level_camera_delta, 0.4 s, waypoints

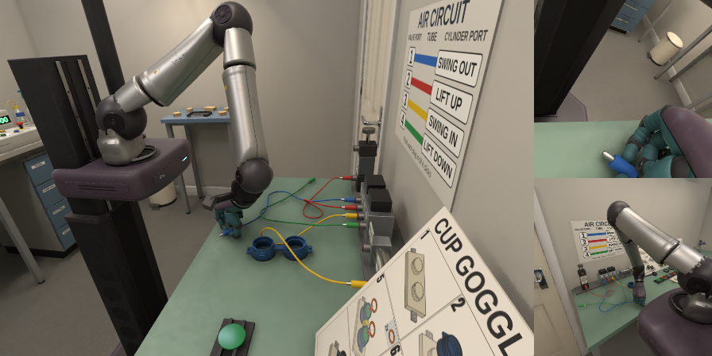R -133 459 622, -2 100 -2, -64 0 77, 4, tips 17 33 106, 18 60 107, 6 43 74, -10 40 66, -22 39 59. Base. Camera 454, -3 43 90, 100 7 0

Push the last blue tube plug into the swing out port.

R500504500500499499496t502508496i502492497m500500498r500500498l501500498 B500500500
